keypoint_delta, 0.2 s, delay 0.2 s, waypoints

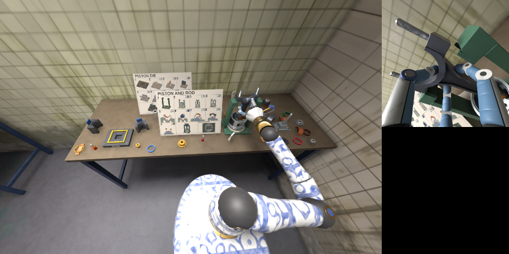R 337 511 608, -17 4 98, 5 100 -3, 36, tips 0 -21 146, 24 16 146, -22 18 145. Base. Camera 751, 0 78 63, 100 0 0

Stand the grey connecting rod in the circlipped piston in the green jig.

R500504499501512499500482501t500521490i460475468m539475468 B500501500
